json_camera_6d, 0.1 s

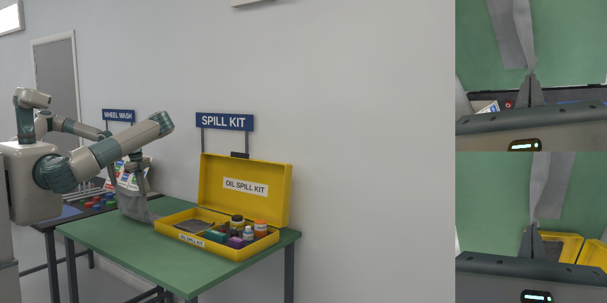R -432 203 1917, 12 96 26, 66 -28 70, 1. L -629 174 2092, 11 96 27, -65 28 -70, 2. Base. Camera 697, -1 -99 -16
{"right": {"position": [-0.432, 0.203, 1.917], "rotation": [-0.740, -0.089, 0.666, 0.661, -0.275, 0.698], "gripper": 0.001}, "left": {"position": [-0.629, 0.174, 2.092], "rotation": [0.748, 0.097, -0.657, -0.654, 0.277, -0.704], "gripper": 0.002}, "base": [0.000, 0.000, 0.000]}

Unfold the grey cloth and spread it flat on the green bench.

{"right": {"position": [-0.456, 0.245, 1.894], "rotation": [-0.740, -0.086, 0.667, 0.665, -0.240, 0.707], "gripper": 0.000}, "left": {"position": [-0.654, 0.216, 2.070], "rotation": [0.748, 0.093, -0.658, -0.657, 0.250, -0.711], "gripper": 0.000}, "base": [0.000, 0.000, 0.000]}
